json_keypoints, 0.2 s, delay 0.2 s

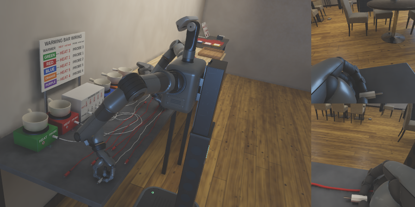R 224 -363 -1, 0 -50 -87, -97 19 -11, 1, tips 17 33 107, 25 57 109, 6 44 75, -13 40 66. L 227 546 -1, 1 50 -87, 98 18 11, 0, tips 17 -33 107, 25 -55 109, 6 -44 74, -13 -40 65. Base. Camera -207 1378 827, 25 -88 -41, -93 -33 13
{"right": {"points": [224.2, -303.3, 103.6, 234.4, -364.9, 0.6, 214.3, -360.8, -1.7], "thumb": [17.4, 33.2, 107.3], "index": [24.8, 56.9, 108.7], "middle": [5.6, 43.7, 74.6], "ring": [-13.1, 39.8, 65.5]}, "left": {"points": [226.3, 486.1, 103.2, 237.1, 547.9, 0.4, 217.2, 544.3, -1.8], "thumb": [17.2, -32.7, 107.2], "index": [24.7, -55.1, 108.5], "middle": [5.6, -44.0, 73.9], "ring": [-13.1, -39.8, 65.0]}, "base": [0.0, 0.0, 0.000]}

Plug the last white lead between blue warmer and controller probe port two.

{"right": {"points": [225.0, -302.2, 104.3, 236.2, -365.4, 2.4, 216.3, -361.5, -0.1], "thumb": [18.5, 40.8, 104.1], "index": [23.8, 48.9, 104.7], "middle": [5.6, 43.8, 69.3], "ring": [-13.1, 39.9, 60.8]}, "left": {"points": [227.4, 484.4, 101.8, 238.8, 548.4, 0.4, 219.3, 544.9, -2.0], "thumb": [18.5, -40.2, 104.4], "index": [23.8, -48.6, 105.0], "middle": [5.6, -44.0, 69.3], "ring": [-13.2, -40.1, 60.9]}}
